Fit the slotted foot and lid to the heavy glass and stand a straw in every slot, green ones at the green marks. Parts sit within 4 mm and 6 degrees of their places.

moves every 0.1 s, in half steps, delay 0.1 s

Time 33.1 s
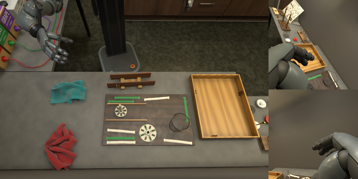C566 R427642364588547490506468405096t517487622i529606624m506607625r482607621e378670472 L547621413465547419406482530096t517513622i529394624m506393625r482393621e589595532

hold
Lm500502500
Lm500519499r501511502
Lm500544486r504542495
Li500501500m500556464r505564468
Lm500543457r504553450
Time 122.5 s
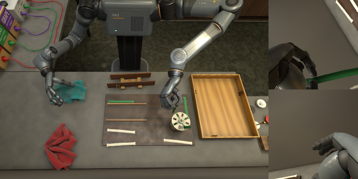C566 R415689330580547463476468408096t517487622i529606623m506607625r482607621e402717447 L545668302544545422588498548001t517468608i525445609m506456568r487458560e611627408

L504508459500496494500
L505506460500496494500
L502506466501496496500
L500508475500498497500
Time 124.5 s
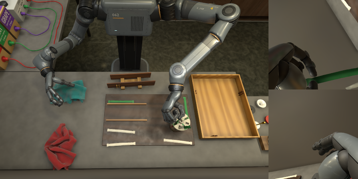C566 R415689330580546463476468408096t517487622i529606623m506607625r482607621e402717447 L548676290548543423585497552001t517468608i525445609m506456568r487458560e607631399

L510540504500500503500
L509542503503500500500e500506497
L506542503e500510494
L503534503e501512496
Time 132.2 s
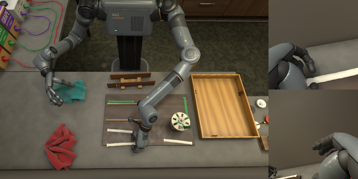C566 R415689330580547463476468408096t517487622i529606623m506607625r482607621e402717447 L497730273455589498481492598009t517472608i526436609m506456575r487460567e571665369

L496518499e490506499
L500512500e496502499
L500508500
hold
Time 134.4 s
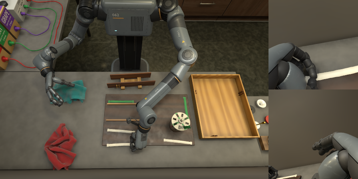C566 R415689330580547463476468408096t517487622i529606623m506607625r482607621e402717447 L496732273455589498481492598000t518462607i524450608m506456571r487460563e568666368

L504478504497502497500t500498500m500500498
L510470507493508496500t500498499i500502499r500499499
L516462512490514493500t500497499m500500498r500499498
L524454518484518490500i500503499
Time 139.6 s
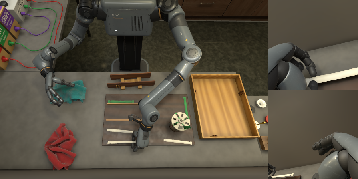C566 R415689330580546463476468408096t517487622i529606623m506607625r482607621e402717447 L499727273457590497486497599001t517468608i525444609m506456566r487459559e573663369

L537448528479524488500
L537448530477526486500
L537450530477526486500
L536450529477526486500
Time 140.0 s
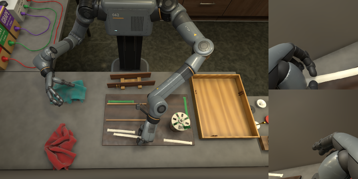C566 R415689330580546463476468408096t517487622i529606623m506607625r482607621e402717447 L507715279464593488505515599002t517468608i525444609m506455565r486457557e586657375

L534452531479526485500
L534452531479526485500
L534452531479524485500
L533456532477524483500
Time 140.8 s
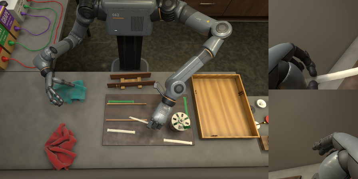C566 R415689330580546463476468408096t517487622i529606623m506607625r482607621e402717447 L522695292478591465545541579002t517468608i525444609m506455565r486457557e605646392

L527466532477524483500
L526468531478524482500
L527470529477522481500
L526472528477522481500
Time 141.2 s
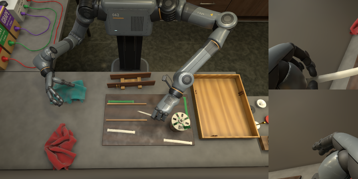C566 R415689330580546463476468408096t517487622i529606623m506607625r482607621e402717447 L529687298482587453563546562002t517468608i525444609m506455565r486457557e611641401

L525476529478522482500
L524476526478522482500
L526478525478522479500
L524480524478522479500
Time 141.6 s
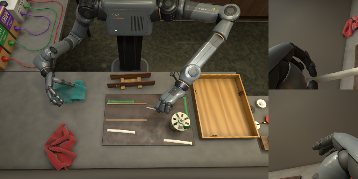C566 R415689330580546463476468408096t517487622i529606623m506607625r482607621e402717447 L534681304486580441578546542002t517468608i525444609m506455565r486457557e615638410

L524482524478522479500
L526484522478522479500
L526484519478522479500
L526486519478522479500
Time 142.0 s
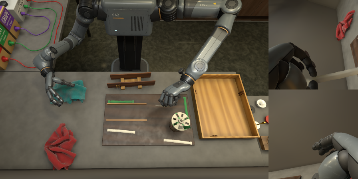C566 R415689330580546463476468408096t517487622i529606623m506607625r482607621e402717447 L540677308487571431590538521002t517468608i525444609m506455565r486457557e617635418

L527488518478522479500
L527488515478522479500
L529488514480522481500
L529488514481522479500
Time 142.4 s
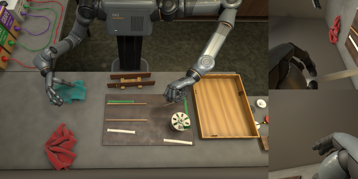C566 R415689330580546463476468408096t517487622i529606623m506607625r482607621e402717447 L545673312485561422597525501002t517468608i525444609m506455565r486457557e618633424

L527488512480522478500
L527488512480522478500
L527490509481520482500
L523492508484518485500
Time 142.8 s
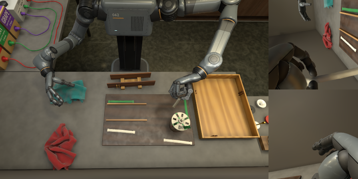C566 R415689330580546463476468408096t517487622i529606623m506607625r482607621e402717447 L551670314481551416598508482002t517468608i525444609m506455565r486457557e618632428

L517496505490512487500
L510498501494508492500
L504498501
hold
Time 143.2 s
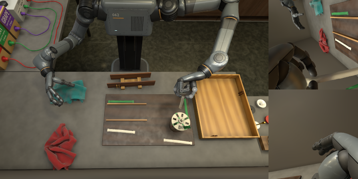C566 R415689330580547463476468408096t517487622i529606623m506607625r482607621e402717447 L555669315477545414596497472002t517468608i525444609m506455565r486457557e618631430

hold
hold
L496500493
L490502485499500499500
L483504478497498497500
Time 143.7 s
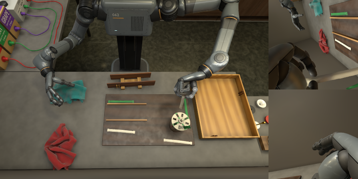C566 R415689330580547463476468408096t517487622i529606623m506607625r482607621e402717447 L555669315476545414596497472002t517468608i525444609m506455565r486457557e618631429

L477504472499496496500
L473504468497496494500
L474504466497498494500
L474506469499498496500
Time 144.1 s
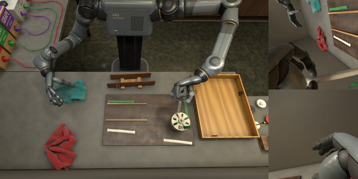C566 R415689330580547463476468408096t517487622i529606624m506607625r482607621e402717447 L550670309479544413596493474002t517468608i525444609m506455565r486457557e617633423

L478506473497498497500
L483506480497498497500
L488508489
L491510494
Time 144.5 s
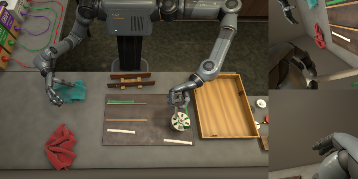C566 R415689330580547463476468408096t517487622i529606624m506607625r482607621e402717447 L545671303482543412596490475002t517468608i525444609m506455565r486457557e616635416

L494510497
L497510497
L499508499501500501500
L504506499501500504500
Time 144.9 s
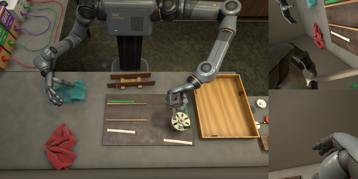C566 R415689330580547463476468408096t517487622i529606623m506607625r482607621e402717447 L544673302482543412596490475002t517468608i525444609m506455565r486457557e616636414

L507504498501500504500
L507504498500500503500
L506502500500500503500
hold
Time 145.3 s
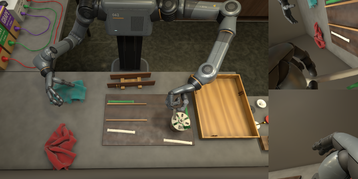C566 R415689330580547463476468408096t517487622i529606623m506607625r482607621e402717447 L545674302481543412597493475002t517468608i525444609m506455565r486457557e616637414

hold
hold
L503508500501500501500
L507516498501500504500
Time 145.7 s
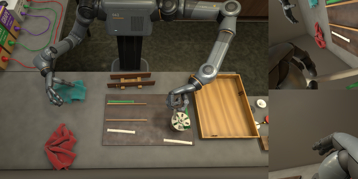C566 R415689330580547463476468408096t517487622i529606624m506607625r482607621e402717447 L545675302480543412597493475002t517468608i525444609m506455565r486457557e616638414

L510526498501500504500
L511532497501500504500
L508540497503500503500
L507542498501500499500
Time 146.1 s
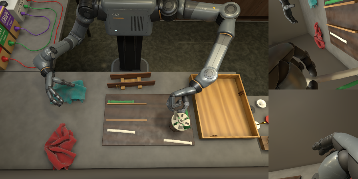C566 R415689330580547463476468408096t517487622i529606623m506607625r482607621e402717447 L548681301479544413597497475002t517468608i525444609m506455565r486457557e617640414

L504540499501500496500
L504536499501500499500
L507526498500500503500
L507518498500500506500
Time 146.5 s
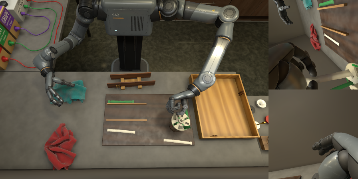C566 R415689330580547463476468408096t517487622i529606623m506607625r482607621e402717447 L549689301479545413597496475002t517468608i525444609m506455565r486457557e617643413

L506512500500500506500
L503510500499500504500
L501508499
L500506500
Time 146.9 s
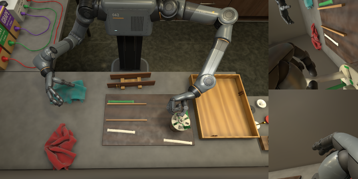C566 R415689330580547463476468408096t517487622i529606623m506607625r482607621e402717447 L550692301478544413597500475002t517468608i525444609m506455565r486457557e617646413

hold
hold
hold
Lt501497499i500502500
Lt499500500i500501500
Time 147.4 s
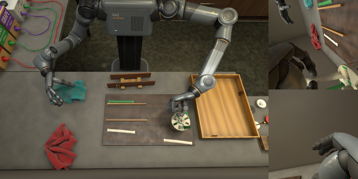C566 R415689330580547463476468408096t517487622i529606623m506607625r482607621e402717447 L550692301478544413597500475002t517468608i525444609m506455565r486457557e617646413

Lt500501500i500499500
Lt500502500i500498499
Lt500503500i500497500
Lt500506500i501492500m500501504r500501503
